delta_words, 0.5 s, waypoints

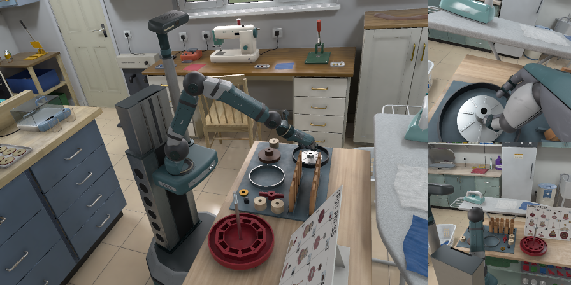R 313 845 1220, 29 88 37, 78 0 -62, 24, tips 15 20 124, 15 74 125, 6 43 74. Base. Camera 1699, -7 53 85, 99 14 0

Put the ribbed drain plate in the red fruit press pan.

R right 11 down 40 away 14 ccw 1 close 1t500499500i500500500m500499500 B500500500
